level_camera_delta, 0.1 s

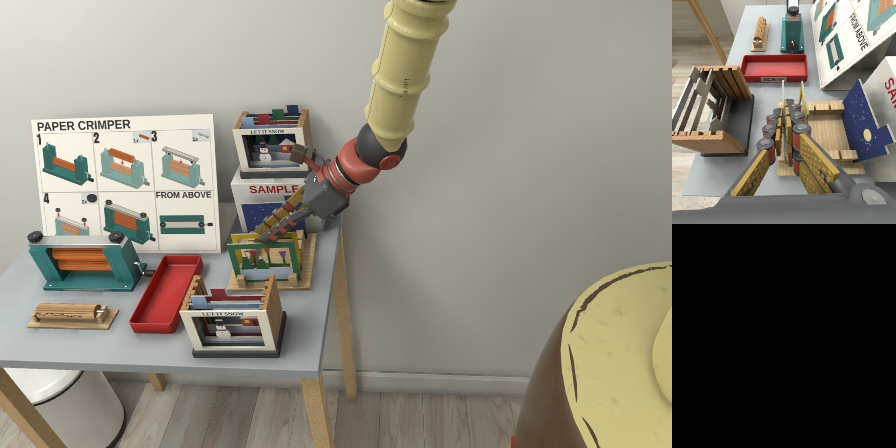R -172 583 727, -77 64 4, 4 0 100, 2. Base. Camera 719, -5 62 79, 100 8 0

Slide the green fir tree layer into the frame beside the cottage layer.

R500461501500500500498
